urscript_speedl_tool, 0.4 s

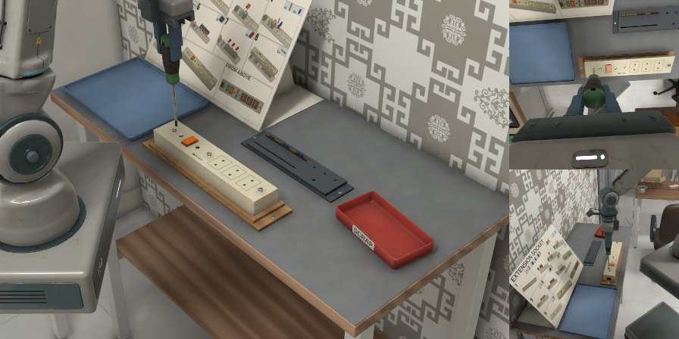R -171 721 1333, 0 100 0, 68 0 -74, 31. Base. Camera 951, -1 60 80, 100 1 0

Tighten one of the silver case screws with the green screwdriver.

speedl(in_tool([-0.001, -0.005, -0.001, 0.00, -0.01, -2.19]), a=5)
rq_move(205)
set_base([0.000, 0.000, 0.000])
